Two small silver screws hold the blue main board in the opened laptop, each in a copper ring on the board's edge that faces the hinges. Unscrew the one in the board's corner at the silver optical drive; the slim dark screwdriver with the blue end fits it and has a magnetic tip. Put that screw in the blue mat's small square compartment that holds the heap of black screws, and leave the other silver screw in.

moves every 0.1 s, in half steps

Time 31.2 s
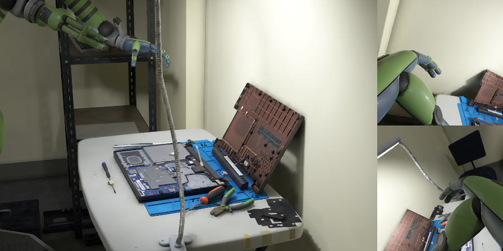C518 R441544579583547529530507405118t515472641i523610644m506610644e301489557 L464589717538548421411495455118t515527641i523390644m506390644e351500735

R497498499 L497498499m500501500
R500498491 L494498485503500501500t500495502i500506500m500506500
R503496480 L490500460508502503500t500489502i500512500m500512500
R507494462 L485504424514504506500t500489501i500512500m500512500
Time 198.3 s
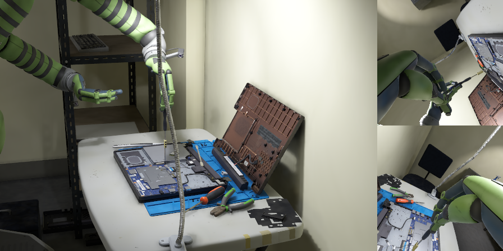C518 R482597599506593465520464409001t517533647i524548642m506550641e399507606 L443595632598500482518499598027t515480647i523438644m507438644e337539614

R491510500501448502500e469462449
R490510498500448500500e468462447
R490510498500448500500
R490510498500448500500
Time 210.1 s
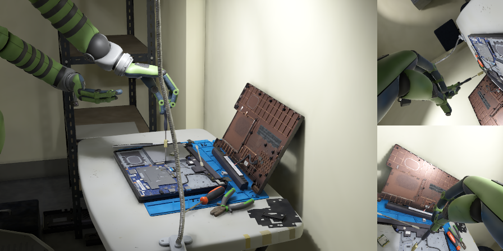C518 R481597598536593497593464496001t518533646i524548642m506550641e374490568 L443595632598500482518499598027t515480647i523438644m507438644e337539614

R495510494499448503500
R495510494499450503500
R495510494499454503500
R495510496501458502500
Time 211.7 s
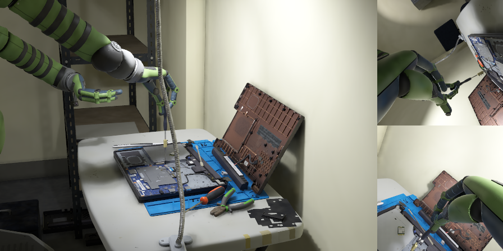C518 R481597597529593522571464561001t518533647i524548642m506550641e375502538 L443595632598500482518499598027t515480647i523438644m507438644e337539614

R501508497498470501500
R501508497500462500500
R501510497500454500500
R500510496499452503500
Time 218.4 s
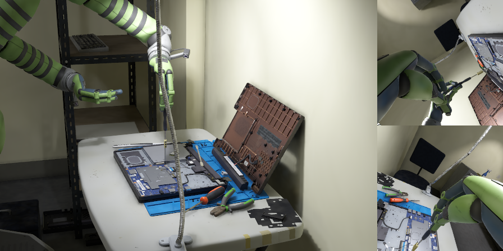C518 R482597599502593464510464407001t517533647i524548642m506550641e401510607 L443595632598500482518499598027t515480647i523438644m507438644e337539614

R491510500503448501500
R490510498501448502500
R490508498501448502500
R490510498500448500500e459462465
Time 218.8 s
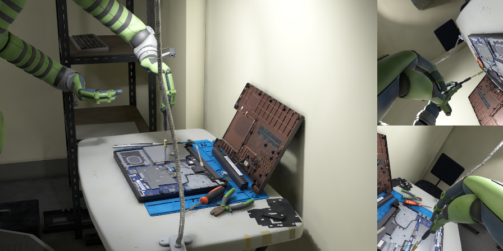C518 R482597599512593467536464414001t517533647i524548642m506550641e394502601 L443595632598500482518499598027t515480647i523438644m507438644e337539614

R490510498500448500500e460464462
R490510498500448500500e461466460
R491510496501448502500e463470456
R491510496501448502500
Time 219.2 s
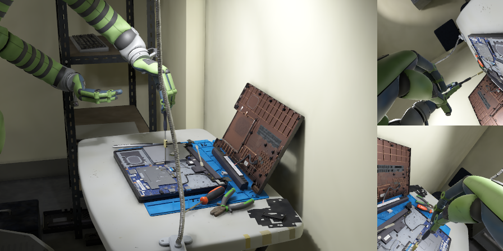C518 R482597599520593470556464425001t517533647i524548642m506550641e388497594 L443595632598500482518499598027t515480647i523438644m507438644e337539614

R491510496501448502500
R491510496500446500500
R491510496500446500500
R493510495501448502500
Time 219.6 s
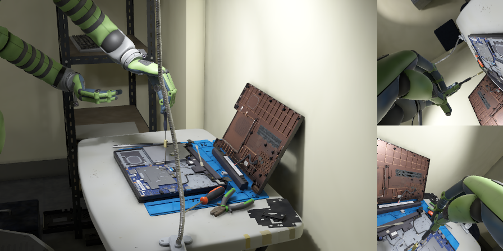C518 R481597599529593478577464447001t518533647i524548642m506550641e382493586 L443595632598500482518499598027t515480647i523438644m507438644e337539614

R493510495501448502500
R494510492501448502500
R492510493500448500500
R493510495500448500500
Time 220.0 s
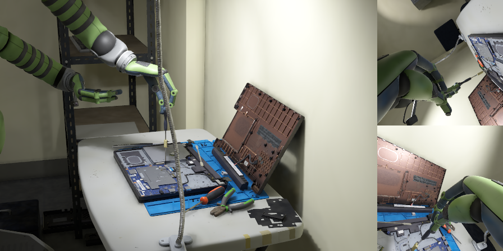C518 R481597598533593486587464467001t518533647i524548642m506550641e377490577 L443595632598500482518499598027t515480647i523438644m507438644e337539614

R493510495501448502500
R495510494501448502500
R495508494501446502500
R495510494501446502500
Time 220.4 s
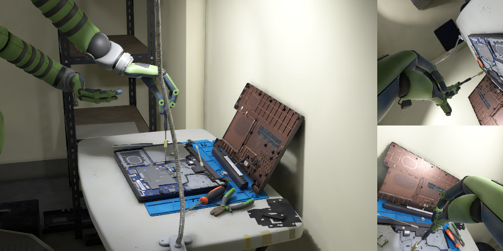C518 R481597598536593496593464492001t518533647i524548642m506550641e374490569 L443595632598500482518499598027t515480647i523438644m507438644e337539614

R495510494501448502500
R495510494498452501500
R495510496498454501500
R495510496498458501500
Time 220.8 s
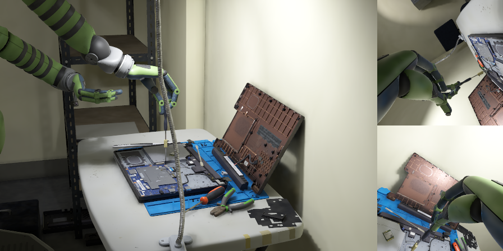C518 R481597597535593506591464521001t518533647i524548642m506550641e373491560 L443595632598500482518499598027t515480647i523438644m507438644e337539614

R495510496501462502500
R495510496501466502500
R497510495501468502500e512524446
R498510496499470503500e512526446
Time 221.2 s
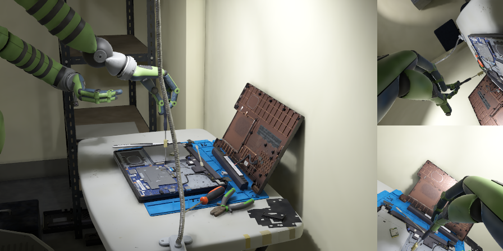C518 R481597597533593513585464538001t518533647i524548642m506550641e373494552 L443595632598500482518499598027t515480647i523438644m507438644e337539614

R498510496499472503500
R496510497499474503500
R497510495500476500500
R497510495500482500500
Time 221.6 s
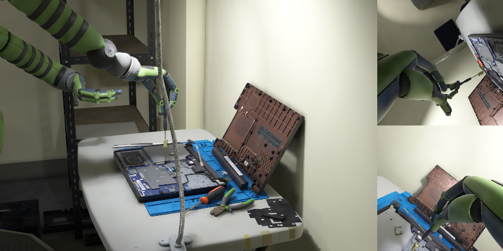C518 R481597597531594518579465551001t518533647i524548642m506550641e374499543 L443595632598500482518499598027t515480647i523438644m507438644e337539614

R498510496
hold
hold
hold
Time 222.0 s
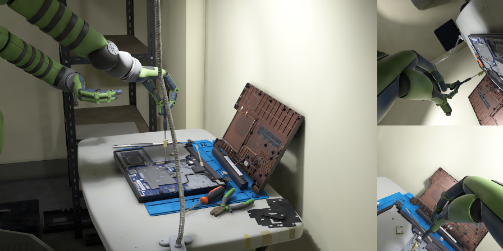C518 R481597597530593519576464554001t518533647i524548642m506550641e374501540 L443595632598500482518499598027t515480647i523438644m507438644e337539614

hold
R499504498
R499500498
R499494498
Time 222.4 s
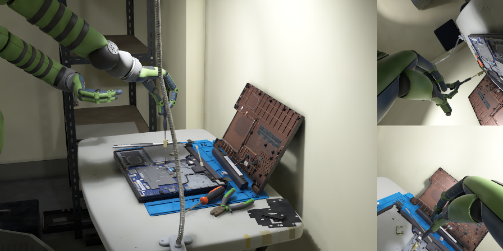C518 R481597597530593519576464554001t518533647i524548642m506550641e374501540 L443595632598500482518499598027t515480647i523438644m507438644e337539614

R498490501
R497490504500506500500
R496490505500512500500
R494496505500518500500
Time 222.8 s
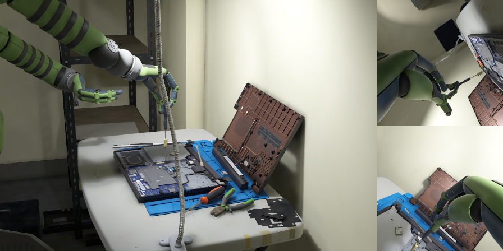C518 R481596597530594519578465552001t518533647i524548642m506550641e374500540 L443595632598500482518499598027t515480647i523438644m507438644e337539614

R496496505500520500500
R497496504500520500500
R496494502500520500500
R498494501499520498500
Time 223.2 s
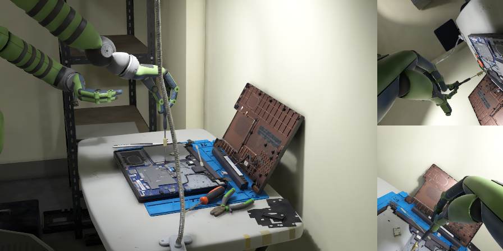C518 R481596597531594516583465544001t518533647i524548642m506550641e373496548 L443595632598500482518499598027t515480647i523438644m507438644e337539614

R496494502499520498500
R496496502497520499500
R496496502500522500500e495488530
R499496503500522500500
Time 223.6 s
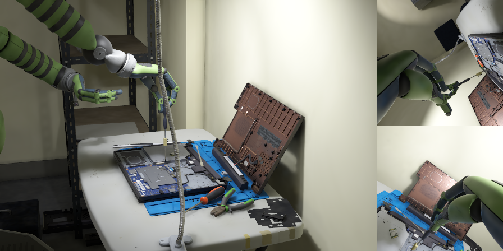C518 R481595597533594512587465534001t518533647i524548642m506550641e372493554 L443595632598500482518499598027t515480647i523438644m507438644e337539614

R497496504500524500500
R497496504500528500500
R496496505498534501500
R496498505498538501500
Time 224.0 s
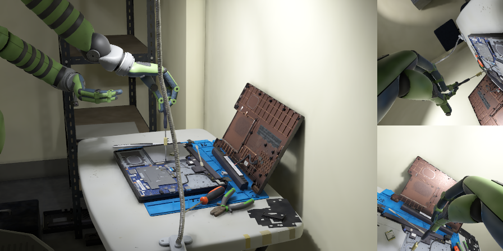C518 R481595597535594507591465521001t518533647i524548642m506550641e371491560 L443595632598500482518499598027t515480647i523438644m507438644e337539614

R497498506498540501500e504490543
R497498504499542498500
R498498505500548500500
R497500508500560500500
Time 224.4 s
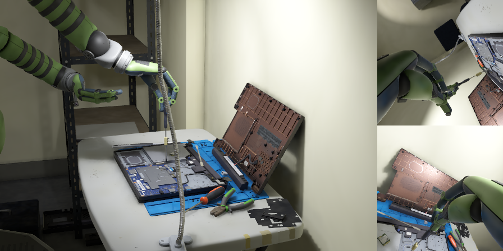C518 R481595598536593499593464500001t517533647i524548642m506550641e372489566 L443595632598500482518499598027t515480647i523438644m507438644e337539614

R498498510498574501500
R499498512498588501500
R501498511498602501500
R502498512498610501500
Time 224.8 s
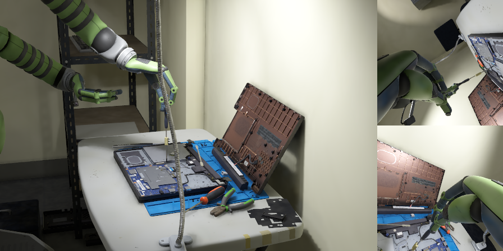C518 R482595598532594484585465460001t517533647i524548642m506550641e378490580 L443595632598500482518499598027t515480647i523438644m507438644e337539614

R503498514498616501500
R505498513498618501500e590566613
R506500512498618501500
R507500510498618501500
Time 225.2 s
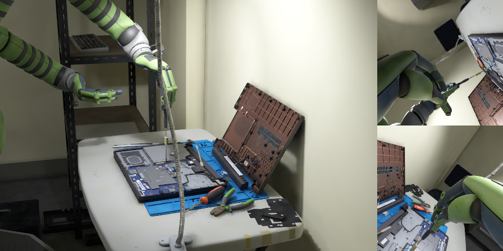C518 R482595598516594468544465417001t517533647i524548642m506550641e391499598 L443595632598500482518499598027t515480647i523438644m507438644e337539614

R508500507500618500500
R505500506500592500500
R503500505500558500500
hold
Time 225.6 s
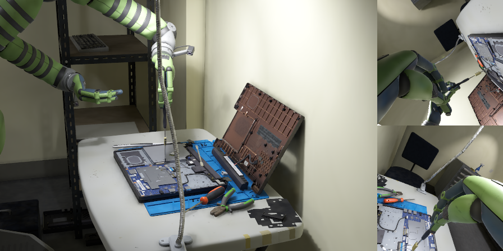C518 R482595599497594465496465406001t517533647i524548642m506550641e404513608 L443595632598500482518499598027t515480647i523438644m507438644e337539614

hold
R500498500
hold
hold
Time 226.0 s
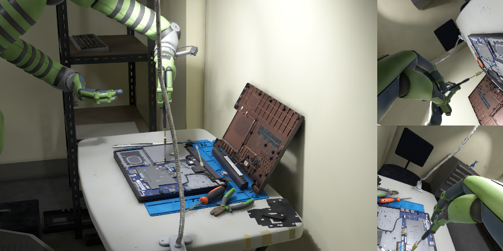C518 R482595599495594465492465407001t517533647i524548642m506550641e405514609 L443595632598500482518499598027t515480647i523438644m507438644e337539614

hold
hold
R497498499
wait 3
R498500501
R496504502
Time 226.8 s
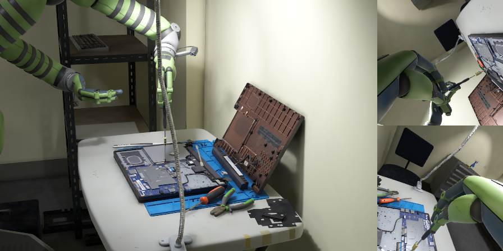C518 R482595599496594465492465407001t517533647i524548642m506550641e405514608 L443595632598500482518499598027t515480647i523438644m507438644e337539614

R496508502
R497508504
R499508503
R498508501
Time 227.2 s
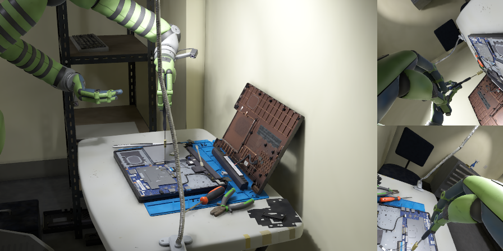C518 R482597599495594465492465407001t517533647i524548642m506550641e405515609 L443595632598500482518499598027t515480647i523438644m507438644e337539614

R498508501
R496510502500498500500
R496510502500484500500
R494510501500468500500
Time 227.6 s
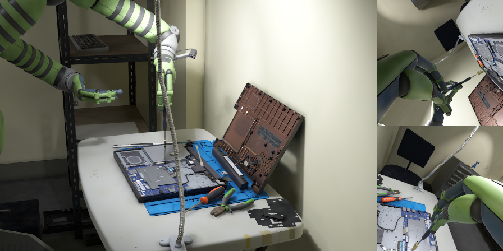C518 R482597599496594465494465407001t517533647i524548642m506550641e405515609 L443595632598500482518499598027t515480647i523438644m507438644e337539614

R491510500500456500500
R491510500500450500500
R491510500501448502500
R491510500501448502500
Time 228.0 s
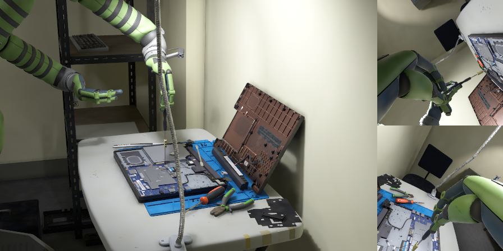C518 R482597599506593465520464409001t517533647i524548642m506550641e399507605 L443595632598500482518499598027t515480647i523438644m507438644e337539614

R490508498501448502500e457458469
R490508498500448500500
R490510498500446500500
R490510498500446500500
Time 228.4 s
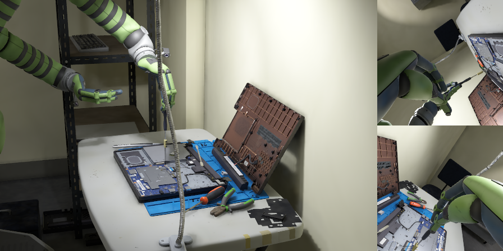C518 R482597599516593468545464418001t518533647i524548642m506550641e392501599 L443595632598500482518499598027t515480647i523438644m507438644e337539614

R489510497501446502500
R489510497501448502500
R491510496501448502500
R491510496500448500500
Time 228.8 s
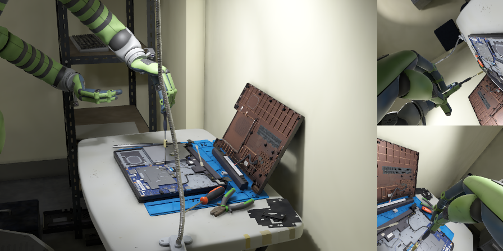C518 R482597599524593474566464434001t518533647i524548642m506550641e386496592 L443595632598500482518499598027t515480647i523438644m507438644e337539614

R493510495500448500500
R490510494501448502500
R492510493501448502500
R492510493501446502500
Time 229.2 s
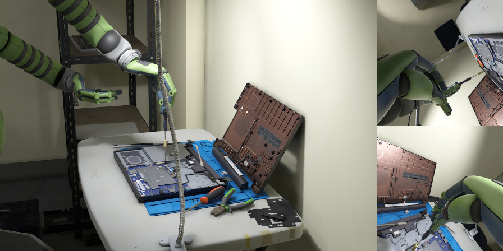C518 R481597598531593482582464455001t518533647i524548642m506550641e381492583 L443595632598500482518499598027t515480647i523438644m507438644e337539614

R493510495500446500500
R493510495500448500500
R493508495501448502500
R495508494501448502500
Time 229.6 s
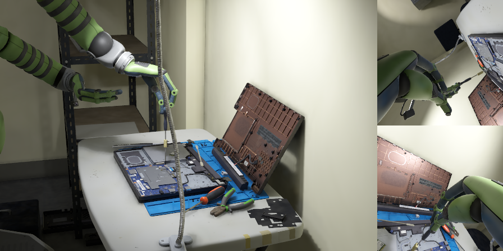C518 R481597598535593491591464480001t518533647i524548642m506550641e376490575 L443595632598500482518499598027t515480647i523438644m507438644e337539614

R495508494501446502500
R495510494500446500500
R495510494498446501500
R495510494499448503500
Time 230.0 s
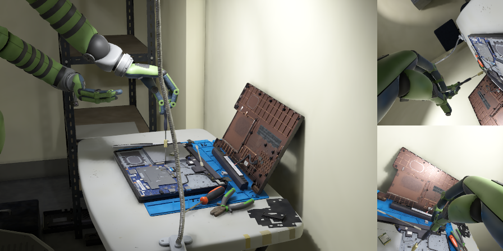C518 R481597598536593501593464507001t518533647i524548642m506550641e373490566 L443595632598500482518499598027t515480647i523438644m507438644e337539614

R495510494499452503500
R495510494501456502500
R495510496501458502500
R495510496501462502500
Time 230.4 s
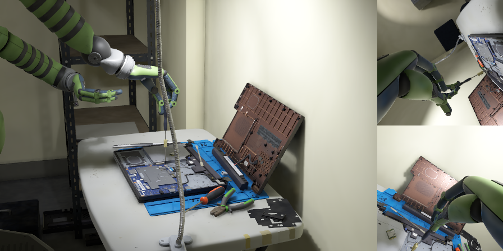C518 R481597598534593510589464529001t518533647i524548642m506550641e373492558 L443595632598500482518499598027t515480647i523438644m507438644e337539614

R495510496498464501500
R495510496498468501500e511524447
R498510496498470501500e512526449
R498510496501474502500e512530446
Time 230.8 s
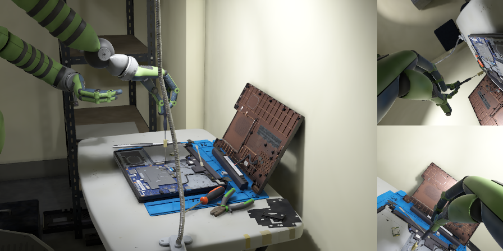C518 R481597597532593515582464544001t518533647i524548642m506550641e373495549 L443595632598500482518499598027t515480647i523438644m507438644e337539614

R498510496501476502500
R497510495501476502500
hold
R498510496500488500500
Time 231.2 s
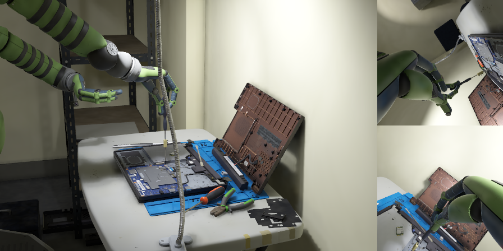C518 R481597597530593519577464553001t518533647i524548642m506550641e374500540 L443595632598500482518499598027t515480647i523438644m507438644e337539614

hold
hold
hold
R499510498499500503500
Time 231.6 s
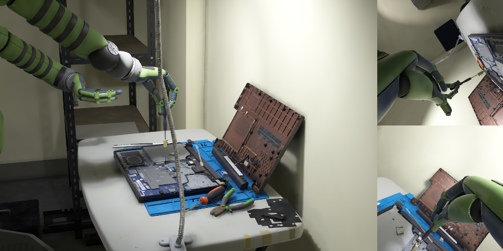C518 R481597597530593520576464555001t518533647i524548642m506550641e374501539 L443595632598500482518499598027t515480647i523438644m507438644e337539614

hold
hold
hold
hold
R497506499
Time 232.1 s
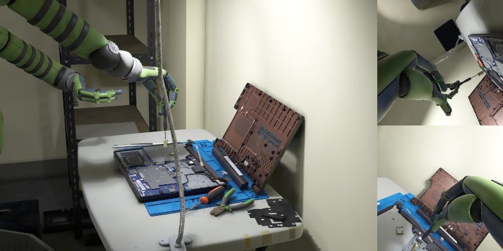C518 R481597597530593520576464555001t518533647i524548642m506550641e375501539 L443595632598500482518499598027t515480647i523438644m507438644e337539614

R497502499
R497500499
R497498499
R497496499
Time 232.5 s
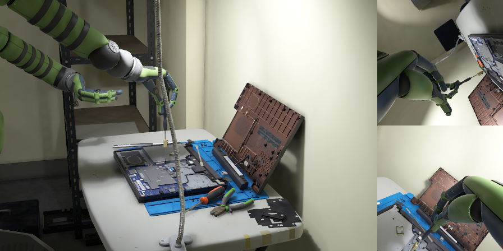C518 R481597597529594520576465555001t518533647i524548642m506550641e374501539 L443595632598500482518499598027t515480647i523438644m507438644e337539614

hold
R496494502
R497492504
R497490504
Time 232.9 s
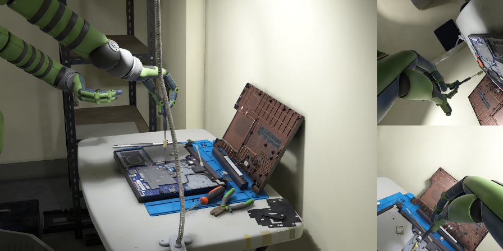C518 R481596597529594520576465555001t518533647i524548642m506550641e374501539 L443595632598500482518499598027t515480647i523438644m507438644e337539614

R496488502
R498486501
R498486501
R498488501
